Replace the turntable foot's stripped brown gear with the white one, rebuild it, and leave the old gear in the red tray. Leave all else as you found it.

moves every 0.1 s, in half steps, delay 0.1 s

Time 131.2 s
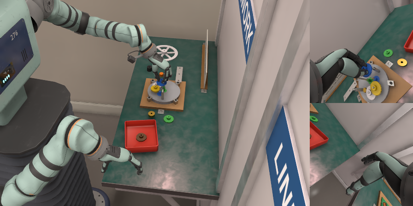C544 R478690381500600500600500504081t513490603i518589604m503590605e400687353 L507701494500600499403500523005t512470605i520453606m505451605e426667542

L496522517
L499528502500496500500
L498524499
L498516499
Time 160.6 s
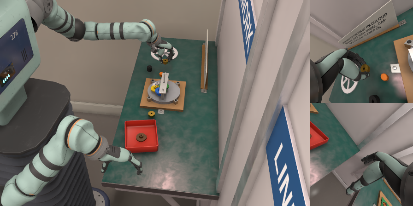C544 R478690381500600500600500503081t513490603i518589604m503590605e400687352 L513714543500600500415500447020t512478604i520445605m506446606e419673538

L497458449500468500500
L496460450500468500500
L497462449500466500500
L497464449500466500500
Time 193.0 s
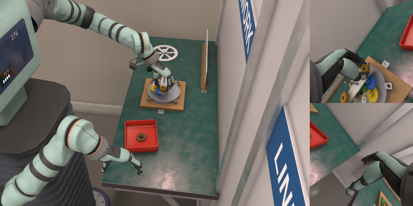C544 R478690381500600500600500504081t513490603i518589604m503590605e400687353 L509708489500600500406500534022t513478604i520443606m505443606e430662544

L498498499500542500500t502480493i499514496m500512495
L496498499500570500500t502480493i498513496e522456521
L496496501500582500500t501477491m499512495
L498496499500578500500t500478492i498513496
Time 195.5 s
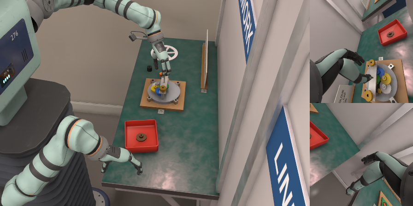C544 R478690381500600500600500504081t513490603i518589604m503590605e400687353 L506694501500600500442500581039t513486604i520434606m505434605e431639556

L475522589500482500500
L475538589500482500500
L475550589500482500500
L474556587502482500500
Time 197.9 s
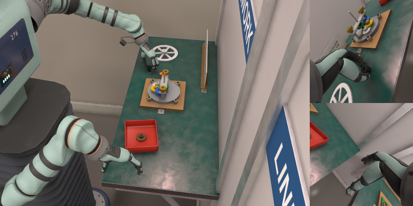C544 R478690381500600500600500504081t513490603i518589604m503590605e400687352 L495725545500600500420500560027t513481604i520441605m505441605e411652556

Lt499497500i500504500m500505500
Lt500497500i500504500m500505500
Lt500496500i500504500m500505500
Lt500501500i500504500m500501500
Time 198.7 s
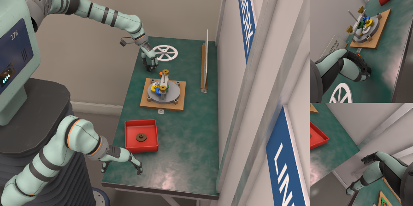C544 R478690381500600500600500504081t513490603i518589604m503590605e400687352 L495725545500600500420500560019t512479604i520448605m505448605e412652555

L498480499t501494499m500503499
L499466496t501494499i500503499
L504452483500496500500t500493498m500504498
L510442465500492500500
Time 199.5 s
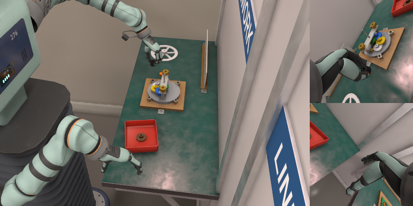C544 R478690381500600500600500503081t513490603i518589604m503590605e400687352 L501705529499600501413499549017t513477604i520448605m506448605e416636561

L528436421498480499500e532490496
L526442423498480500500e536512489
L526452423498480500500e542518485
L525464426498480499500e546530478
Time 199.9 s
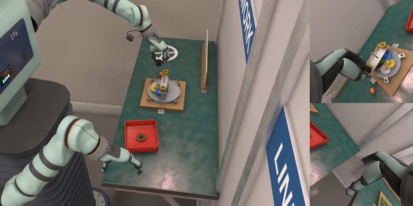C544 R478690381500600500600500503081t513490603i518589604m503590605e400687352 L506694514500600501407500537017t513477604i520447605m506448605e422635560

L520480439498484499500
L513496455498490500500
L506506476500494500500
L500512492
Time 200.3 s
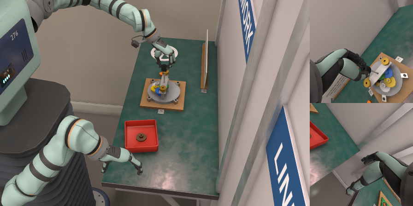C544 R478690381500600500600500504081t513490603i518589604m503590605e400687352 L511692502500600500404500527017t513477604i520447605m506448605e430642556

L496510499
hold
hold
hold
hold
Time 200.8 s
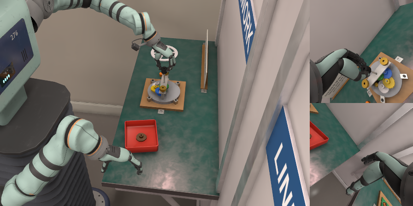C544 R478690381500600500600500504081t513490603i518589604m503590605e400687353 L511694502500600500403500526017t513477604i520447605m506448605e431644555

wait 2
L500498500
L500500500
L500502498
L498506499
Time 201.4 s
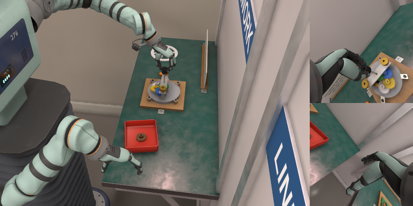C544 R478690381500600500600500504081t513490603i518589604m503590605e400687352 L511694502500600500403500526017t513477604i520447605m506448605e431644554

L498508499
L498506499
L498502499
hold
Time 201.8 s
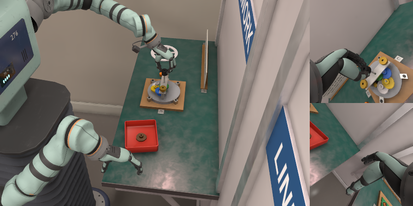C544 R478690381500600500600500504081t513490603i518589604m503590605e400687353 L511696502500600500403500526017t513477604i520447605m506448605e431646554

hold
hold
hold
L498512499
L498528499
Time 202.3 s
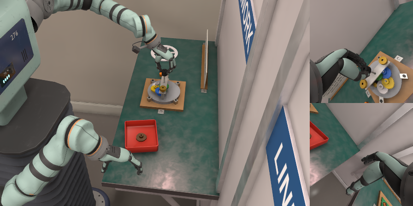C544 R478690381500600500600500504081t513490603i518589604m503590605e400687353 L511697502500600500403500526017t513477604i520447605m506448605e430646554

L498536499
L498538499
L498528499
L498516499
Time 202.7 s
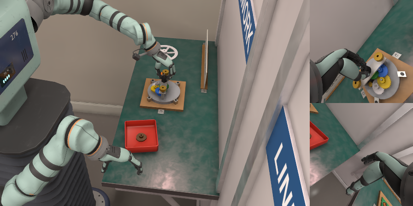C544 R478690381500600500600500504081t513490603i518589604m503590605e400687353 L511706502500600500403500526017t513477604i520447605m506448605e430651552

Lt500490498
L498498499
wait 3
Lt500495498i500502499m500503499
L498496499500498500500t500500499i500501500m500501500
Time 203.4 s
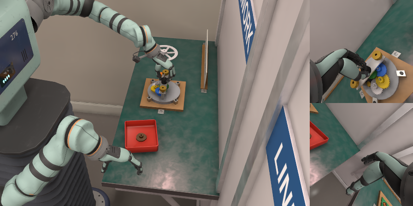C544 R478690381500600500600500504081t513490603i518589604m503590605e400687353 L511707502500600500403500526017t513477605i520447605m506448605e429652551

Lt500501500i500499500m500499500
L500496498500502500500t500501500i500498500m500498500
Lt500502501i500497500m500497500
L498490499t500502500i500497500m500497500
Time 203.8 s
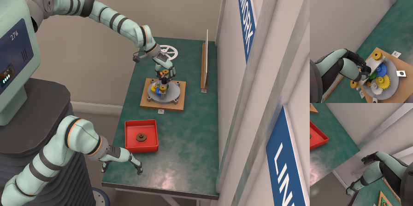C544 R478690381500600500600500504081t513490603i518589604m503590605e400687353 L511707502500600500404500526021t513479604i520445605m506446605e429652551

L498478499t500508500i500491500m500490500
L498464500t500509500i500489500m500488500
L498446509
L499436519500498500500t500504500
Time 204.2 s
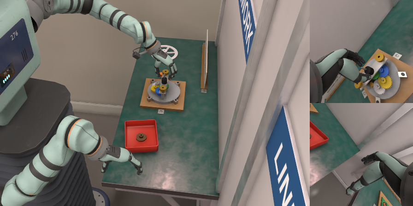C544 R478690381500600500600500504081t513490603i518589604m503590605e400687353 L511702503500600500404500526037t513486605i520436605m506436605e430650552

L497450536i500498500
L497472554500498500500
L499500577500496500500
L499522595500494500500
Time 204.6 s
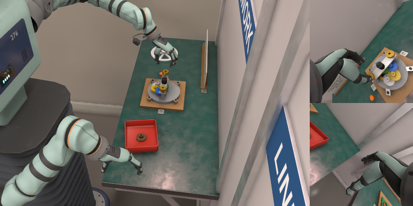C544 R478690381500600500600500504081t513490603i518589604m503590605e400687353 L511694513500600500403500525043t513489605i520433605m506433605e428639557

L501530601502494500500e471494509
L499528603502494500500
L499526603502494500500
L499526603502494500500
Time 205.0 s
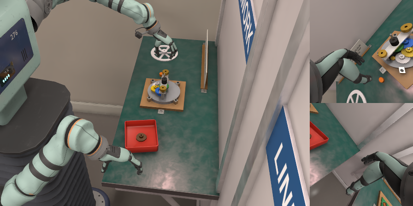C544 R478690381500600500600500504081t513490603i518589604m503590605e400687352 L512701536500600499402500520043t513489605i520433605m506433605e422636560

L500526605502494500500
L500526605502494500500
L499530603502494500500
L500536599502494500500
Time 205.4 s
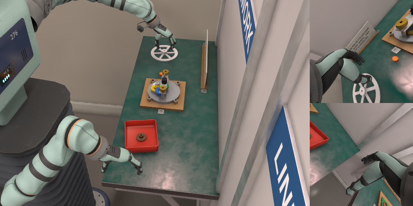C544 R478690381500600500600500504081t513490603i518589604m503590605e399687352 L512707559500600500401500516043t513489605i520433605m506433605e421638560

L498544583
L499546562502496500500
L500534539
L499516521
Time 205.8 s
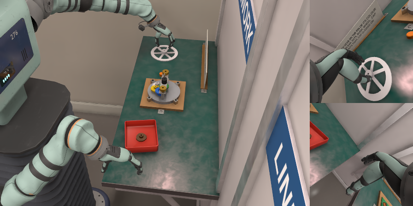C544 R478690381500600500600500504081t513490603i518589604m503590605e399687352 L512717576500600499401500513043t513489605i520433605m506433605e426648554

L498504507
hold
hold
hold
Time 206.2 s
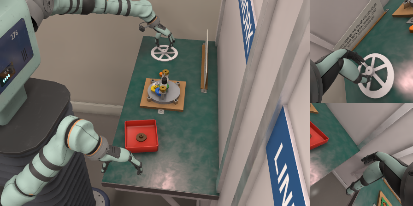C544 R478690381500600500600500504081t513490603i518589604m503590605e399687352 L512719578500600500401500513043t513489605i520433605m506433605e429650552

hold
L500512500t500494500i500505500m500505500
L500526500
L500528500i500505500m500505500
L498522499t500495500i500505500m500505500
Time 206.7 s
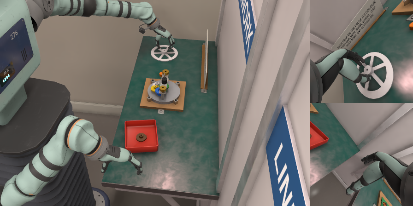C544 R478690381500600500600500504081t513490603i518589604m503590605e399687352 L513722579500600500401500513036t513485605i520437605m506436605e431653550

Lt500496500i500505500m500505500
L498500499t500496500i500505500m500505500
L498496499t500495500i500505500m500505500
Lt500495500i500505500m500505500
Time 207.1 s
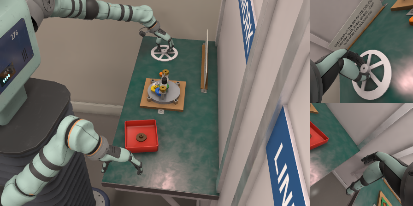C544 R478690381500600500600500504081t513490603i518589604m503590605e399687352 L513726579500600500401500513025t513480605i520443605m506442605e433654548

Lt500500499i500503500m500505500
Lt500491498i499504499m499504498
Lt501481494i498507497m499507496
Lt503473491i498510496m499510495
hold
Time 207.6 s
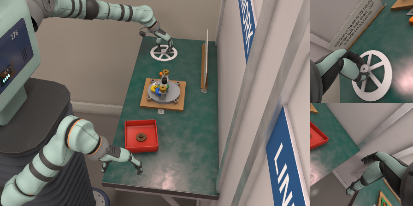C544 R478690381500600500600500504081t513490603i518589604m503590605e399687352 L513726579500600500401500513021t513478604i520445605m505445605e433654548

L498492499i499511497m500511496
L498480499t502477492
L497466495
L497454478500502500500
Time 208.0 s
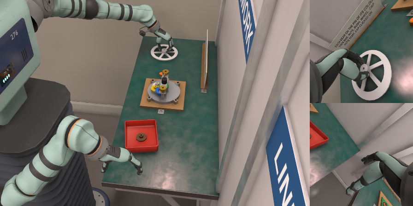C544 R478690381500600500600500504081t513490603i518589604m503590605e399687352 L513724579500600500401500513020t513477604i521445605m506445605e430653550

L497446455500504500500
L496444429500506500500
L495444408500510500500
L495446400498510500500
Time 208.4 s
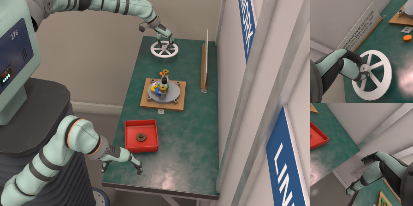C544 R478690381500600500600500503081t513490603i518589604m503590605e399687352 L512713567500600501401500516020t513477604i521445605m506444605e422643557

L497446398498510499500
L495448398498510499500
L495446400498510500500
L495446400498510500500
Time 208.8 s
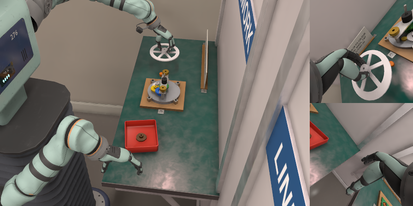C544 R478690381500600500600500503081t513490603i518589604m503590605e400687352 L512703548500600501403500523020t513477604i521445605m506444605e421635560

L495450400498510500500
L495458400498510500500
L497466400498510500500
L497480400498510500500
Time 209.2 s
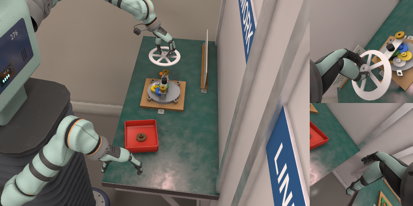C544 R478690381500600500600500503081t513490603i518589604m503590605e400687352 L511693526500600501404500530020t513477604i521445605m506444605e424630561

L496492404500510498500
L496500420500510498500
L496506443
L497508470498502500500
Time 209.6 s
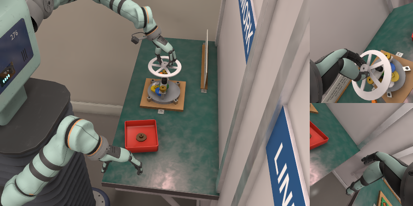C544 R478690381500600500600500504081t513490603i518589604m503590605e400687352 L511692506500600501407500537020t513477604i521445605m506444605e430636557

L498508490
hold
L498500500
hold
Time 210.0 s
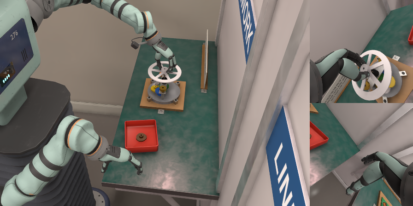C544 R478690381500600500600500504081t513490603i518589604m503590605e400687352 L511694502500600500407500537020t513477604i521445605m506444605e432639556

hold
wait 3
L496496499
L495498497
L497502497
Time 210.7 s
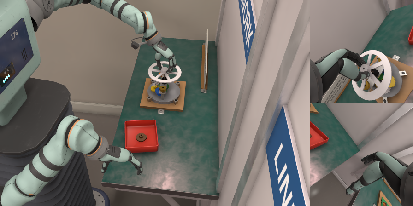C544 R478690381500600500600500504081t513490603i518589604m503590605e400687352 L511695502500600500407500537020t513477604i521445605m506444605e431640556

L498506499
L498506499t503477492i498512496m499512495
L498506499
hold
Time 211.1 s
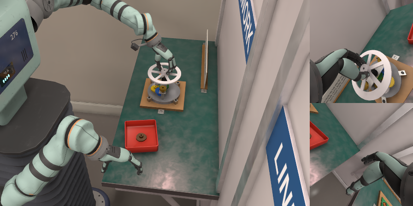C544 R478690381500600500600500504081t513490603i518589604m503590605e400687352 L511696502500600500407500537020t513477604i521445605m506445605e431641555

hold
L498498499
hold
hold
